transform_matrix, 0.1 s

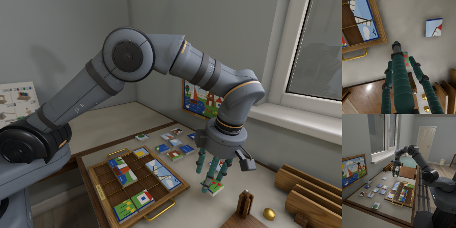R 568 -200 60, 3 22 -98, 91 40 12, 61. Base. Camera 218 -410 431, 63 68 -37, 73 -68 -1
matrix: -0.415 0.909 0.032 0.568 0.891 0.399 0.216 -0.200 0.184 0.118 -0.976 0.060; gripper: 0.061
base: 0.000 0.000 0.000

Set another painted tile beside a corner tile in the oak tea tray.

matrix: -0.414 0.910 0.027 0.529 0.888 0.397 0.233 -0.168 0.201 0.120 -0.972 0.066; gripper: 0.057
